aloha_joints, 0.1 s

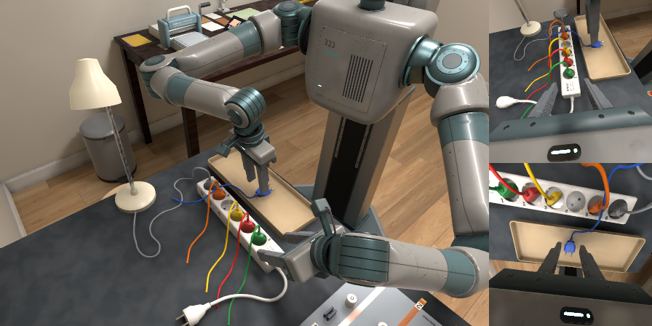R joints 79 22 -80 117 -88 97 105, 449 -31 59, -17 3 -99, -19 -98 0, 46. L joints 48 37 -35 98 -83 93 -54, 584 142 77, -14 -69 -71, -98 20 0, 68. Torso joints 604. Camera 954 383 708, -55 -51 -66, -68 73 0
[0.846, 0.646, -0.605, 1.709, -1.442, 1.620, -0.939, 0.53, 1.376, 0.392, -1.401, 2.037, -1.529, 1.695, 1.833, 0.36, 0.604]

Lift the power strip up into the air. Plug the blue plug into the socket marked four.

[0.838, 0.638, -0.609, 1.707, -1.453, 1.614, -0.942, 0.53, 1.369, 0.393, -1.405, 2.032, -1.539, 1.691, 1.825, 0.36, 0.601]
